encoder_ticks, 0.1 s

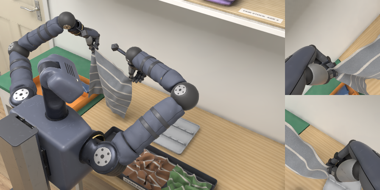R joints 127 24 -103 104 95 -63 78, 500 26 329, -9 23 -97, 98 17 -6, 0, tips 15 45 123, 22 52 126, 2 47 124, -12 47 121, -28 49 109. L joints 104 59 -59 114 83 -97 41, 485 252 396, 9 2 -100, -98 18 -9, 0, tips 15 -48 124, 22 -56 127, 4 -48 124, -12 -47 122, -28 -49 109. Torso joints 624. Camera -437 -707 1183, 64 45 -62, 61 -79 5
3496,2326,881,3229,3131,1335,2934,0,15,45,123,22,52,126,2,47,124,-12,47,121,-28,49,109,3228,2723,1374,3342,2989,942,2516,0,15,-48,124,22,-56,127,4,-48,124,-12,-47,122,-28,-49,109,624

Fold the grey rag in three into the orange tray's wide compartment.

3513,2298,867,3229,3116,1303,2954,0,19,74,108,19,31,116,5,41,120,-12,47,121,-28,49,109,3203,2737,1361,3372,2970,940,2574,0,19,-76,108,19,-31,116,5,-41,120,-12,-47,122,-28,-49,109,624
